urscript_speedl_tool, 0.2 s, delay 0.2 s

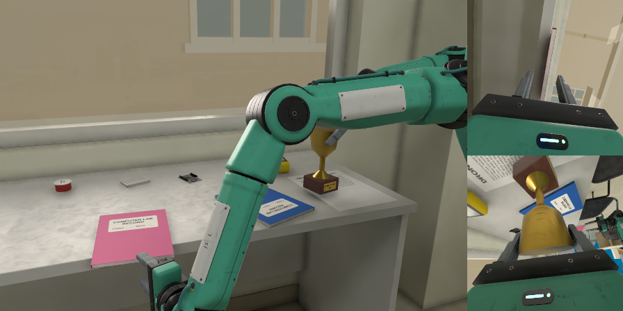R 261 268 1084, -65 74 -15, 23 1 -97, 87. L -183 446 678, -60 4 80, -1 -100 4, 45. Camera 1198, 0 29 96, 100 0 0

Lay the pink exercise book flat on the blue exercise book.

speedl(in_tool([0.000, 0.000, 0.000, 0.00, 0.00, 0.00]), a=5) # right
rq_move(76) # right
speedl(in_tool([0.000, 0.000, 0.000, 0.00, 0.00, 0.00]), a=5) # left
rq_move(151) # left
